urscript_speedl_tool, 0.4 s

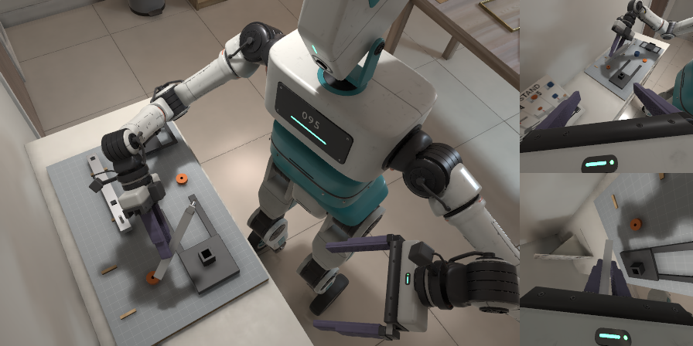R -157 912 370, 36 71 -61, 13 61 78, 19. L 163 716 233, -71 67 20, 23 -5 97, 128. Base. Camera 1095, 5 84 54, 100 -6 0

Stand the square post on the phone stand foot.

speedl(in_tool([-0.115, 0.056, -0.010, 0.01, -0.01, 1.60]), a=5) # right
rq_move(237) # right
speedl(in_tool([0.000, 0.000, 0.000, 0.00, 0.00, 0.00]), a=5) # left
rq_move(0) # left
set_base([0.000, 0.000, 0.000])
